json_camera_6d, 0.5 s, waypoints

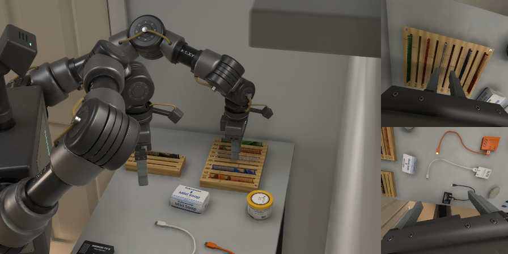R -110 83 1425, 3 83 55, 13 55 -83, 110. L 132 72 1829, 3 83 55, -23 54 -81, 24. Base. Camera 1992, -3 -83 -55
{"right": {"position": [-0.110, 0.083, 1.425], "rotation": [0.991, -0.093, 0.093, 0.129, 0.546, -0.828], "gripper": 0.110}, "left": {"position": [0.132, 0.072, 1.829], "rotation": [0.972, 0.108, -0.207, -0.232, 0.543, -0.807], "gripper": 0.024}, "base": [0.000, 0.000, 0.000]}

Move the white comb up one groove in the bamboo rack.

{"right": {"position": [-0.110, 0.083, 1.425], "rotation": [0.991, -0.093, 0.093, 0.129, 0.546, -0.828], "gripper": 0.110}, "left": {"position": [0.135, 0.083, 1.850], "rotation": [0.971, 0.106, -0.214, -0.236, 0.541, -0.807], "gripper": 0.024}, "base": [0.000, 0.000, 0.000]}
